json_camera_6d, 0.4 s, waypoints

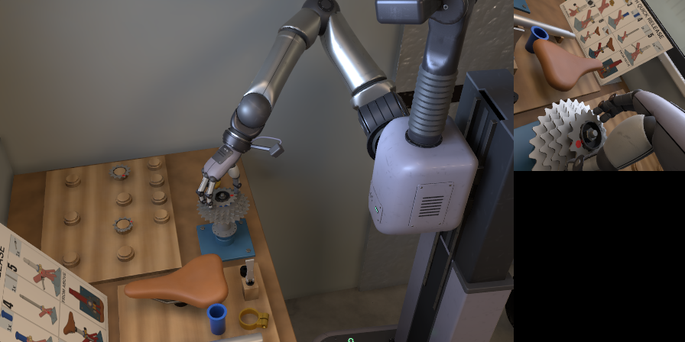R -76 55 1305, 0 79 62, -81 37 -47, 60, tips 13 0 105, 20 73 106, 5 73 105, -8 35 51. Base. Camera 1044, -1 -76 -65
{"arm": {"position": [-0.076, 0.055, 1.305], "rotation": [0.593, 0.495, -0.635, -0.805, 0.366, -0.466], "gripper": 0.060, "thumb": [0.013, 0.000, 0.105], "index": [0.020, 0.073, 0.106], "middle": [0.005, 0.073, 0.105], "ring": [-0.008, 0.035, 0.051]}, "base": [0.000, 0.000, 0.000]}

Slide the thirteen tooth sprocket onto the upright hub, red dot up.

{"arm": {"position": [-0.076, 0.055, 1.305], "rotation": [0.592, 0.495, -0.636, -0.806, 0.366, -0.466], "gripper": 0.069, "thumb": [0.013, -0.001, 0.105], "index": [0.020, 0.080, 0.106], "middle": [0.005, 0.082, 0.105], "ring": [-0.008, 0.034, 0.054]}, "base": [0.000, 0.000, 0.000]}
